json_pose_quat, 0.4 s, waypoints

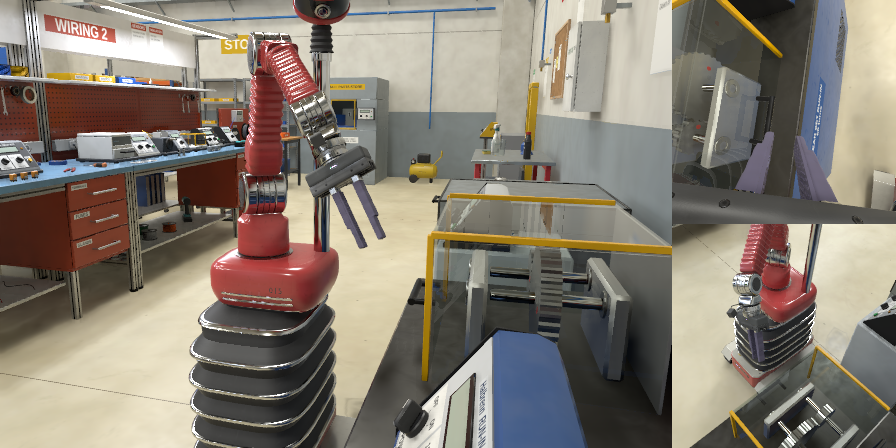R 494 425 1021, 23 49 -84, 0 -86 -51, 30. Camera 1483 631 1263, -94 -26 -21, -27 96 0
{"arm": {"position": [0.494, 0.425, 1.021], "rotation": [0.261, -0.958, 0.031, -0.113], "gripper": 0.030}}

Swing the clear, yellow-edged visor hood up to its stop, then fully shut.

{"done": true}
